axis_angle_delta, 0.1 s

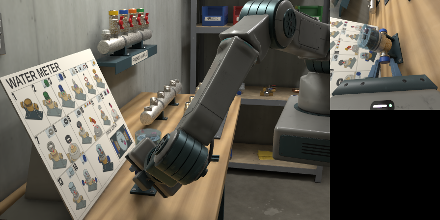R 400 512 46, 63 -60 -50, -69 -12 -72, 30. Camera 56 1193 401, 38 -89 -27, -92 -39 -1

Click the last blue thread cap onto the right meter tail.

position: 0.1 -0.5 0.0; rotation: -0.59 -0.01 -0.81 1.0; gripper: 1.3
